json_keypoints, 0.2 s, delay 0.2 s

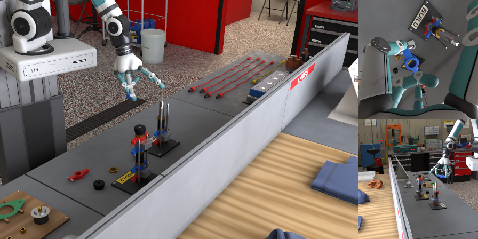R 409 216 1069, 21 13 -97, 98 -5 21, 125, tips 0 -49 147, 108 -35 132, 67 92 132, -29 40 149, 20 6 93. Camera 1576 -612 1670, -66 60 -44, 65 75 5
{"arm": {"points": [383.9, 200.1, 1184.7, 338.6, 219.5, 1053.4, 480.4, 212.3, 1083.7], "thumb": [0.0, -48.7, 147.1], "index": [108.5, -35.4, 131.8], "middle": [66.7, 92.1, 131.8], "ring": [-29.3, 39.8, 148.9], "little": [20.0, 6.5, 93.2]}}

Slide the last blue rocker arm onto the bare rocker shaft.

{"arm": {"points": [413.1, 267.9, 1191.4, 387.5, 321.0, 1068.3, 502.4, 263.3, 1088.3], "thumb": [0.0, -32.4, 143.2], "index": [108.5, -35.5, 131.7], "middle": [66.7, 92.1, 131.9], "ring": [-21.3, 19.3, 144.0], "little": [19.9, 6.5, 93.1]}}
